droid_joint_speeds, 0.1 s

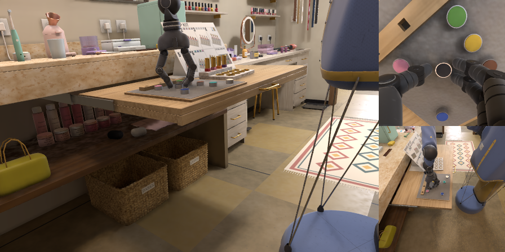R joints 114 4 -115 106 -62 18 -25, 640 142 848, -2 -2 -100, -81 -58 3, 34, tips 0 -29 177, 15 28 178, -15 28 178. Torso joints 566. Base. Camera 164 985 987, 44 -84 -31, -89 -44 -7

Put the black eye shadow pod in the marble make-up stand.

[0.00, 0.00, 0.00, 0.00, 0.00, 0.00, 0.00, 0.79, 0.000, 0.019, 0.000, 0.000, -0.026, 0.000, 0.000, -0.026, 0.000, 0.000, 0.000, 0.000, 0.00]
